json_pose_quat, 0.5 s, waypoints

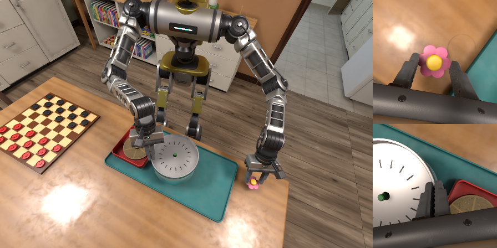R 576 -28 119, 35 16 -93, 36 -93 -2, 3. L 570 393 51, 36 5 -93, 12 -99 0, 51. Base. Camera 834 99 724, -58 -3 -81, -16 98 8
{"right": {"position": [0.576, -0.028, 0.119], "rotation": [0.047, -0.965, -0.176, -0.188], "gripper": 0.003}, "left": {"position": [0.570, 0.393, 0.051], "rotation": [0.012, -0.981, -0.060, -0.182], "gripper": 0.051}, "base": [0.000, 0.000, 0.000]}

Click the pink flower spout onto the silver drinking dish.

{"right": {"position": [0.577, -0.029, 0.117], "rotation": [0.055, -0.965, -0.174, -0.188], "gripper": 0.000}, "left": {"gripper": 0.011}}
